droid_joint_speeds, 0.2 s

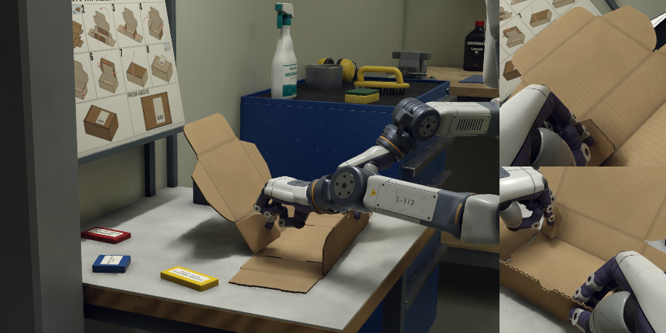R joints 2 37 -47 122 12 -52 56, 368 -47 55, -7 41 -91, 98 19 1, 0, tips 16 40 124, 22 52 126, 4 52 124, -12 49 122, -28 50 109. L joints -14 13 -22 108 -12 -20 20, 482 89 54, 54 -17 -83, -79 25 -56, 0, tips 21 -44 80, 17 -49 125, 6 -43 74, -10 -41 66, -22 -39 59. Torso joints 802. Base. Camera -64 1410 477, 40 -89 -22, -91 -41 1

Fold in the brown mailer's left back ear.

[-0.01, 0.04, 0.01, 0.00, 0.03, 0.04, 0.00, 1.00, 0.000, 0.000, 0.000, 0.000, 0.000, 0.000, 0.000, 0.000, 0.000, 0.000, 0.000, 0.000, 0.000, 0.000, 0.000, 0.25, 0.99, -0.40, 0.18, 0.72, 0.20, 0.11, 1.00, 0.000, 0.000, 0.000, 0.000, 0.000, 0.000, 0.000, 0.000, 0.000, 0.000, 0.000, 0.000, 0.000, 0.000, 0.000, 0.000, 0.000, 0.000, 0.00]
